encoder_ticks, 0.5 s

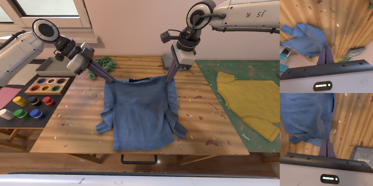R joints 115 32 -115 91 -68 71 -38, 512 -132 970, 7 12 -99, 100 1 7, 2. L joints 67 48 -54 93 100 -83 -51, 511 152 969, 6 -58 -81, 100 0 7, 3. Torso joints 342. Base. Camera 146 1 1305, 63 1 -77, 1 -100 0
3359,2408,740,3087,1280,2858,1615,2,2810,2594,1431,3102,3187,1103,1466,3,342,0,0,2048

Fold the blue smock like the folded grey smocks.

3261,2327,732,2917,1253,2832,1539,0,2799,2506,1403,2926,3139,1137,1349,5,342,0,0,2048
